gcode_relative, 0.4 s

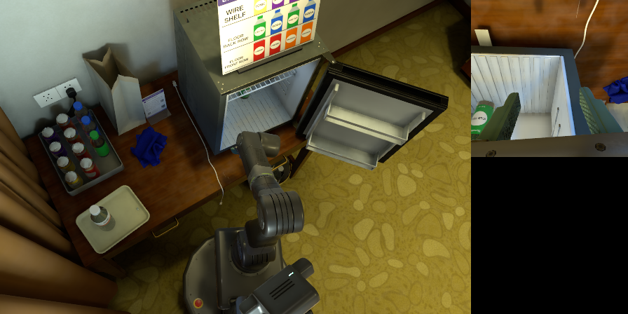R 438 23 979, 40 25 -88, -53 85 0, 66. Base. Camera -166 204 2343, 38 -10 -92, -6 -99 9

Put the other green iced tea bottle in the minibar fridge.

G91 G1 X-16.3 Y110.7 Z11.9 A-6.2 B9.4 C2.4 S66.1
